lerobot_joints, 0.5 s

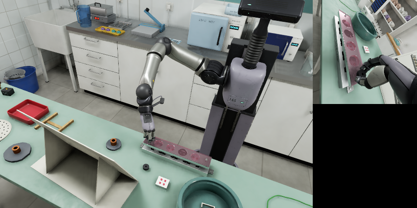R joints 163 64 -1 103 136 36 140, 471 -312 77, -1 -1 -100, 80 60 -2, 19, tips 15 23 104, 20 54 104, 5 55 104, -8 34 54. Torso joints 726. Base. Camera 1072 -44 765, -74 -30 -61, -42 91 5
{"j1.pos": 163.3, "j2.pos": 64.1, "j3.pos": -0.6, "j4.pos": 103.3, "j5.pos": 135.5, "j6.pos": 36.3, "j7.pos": 140.1, "grip.pos": 24, "thumb_x.pos": 14.7, "thumb_y.pos": 22.8, "thumb_z.pos": 104.2, "index_x.pos": 19.5, "index_y.pos": 54.3, "index_z.pos": 104.3, "middle_x.pos": 5.3, "middle_y.pos": 55.0, "middle_z.pos": 103.9, "ring_x.pos": -8.3, "ring_y.pos": 34.0, "ring_z.pos": 53.7, "t1.pos": 726.4, "forward.pos": 0.0, "left.pos": 0.0, "turn_left.pos": 0.0}

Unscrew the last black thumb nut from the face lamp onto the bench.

{"j1.pos": 121.4, "j2.pos": 54.5, "j3.pos": 37.6, "j4.pos": 67.6, "j5.pos": 151.6, "j6.pos": 88.1, "j7.pos": 66.2, "grip.pos": 4, "thumb_x.pos": 13.3, "thumb_y.pos": 41.5, "thumb_z.pos": 97.9, "index_x.pos": 18.5, "index_y.pos": 47.8, "index_z.pos": 102.5, "middle_x.pos": 5.2, "middle_y.pos": 48.2, "middle_z.pos": 102.0, "ring_x.pos": -8.3, "ring_y.pos": 34.0, "ring_z.pos": 49.8, "t1.pos": 726.3, "forward.pos": 0.1, "left.pos": 0.0, "turn_left.pos": 0.0}
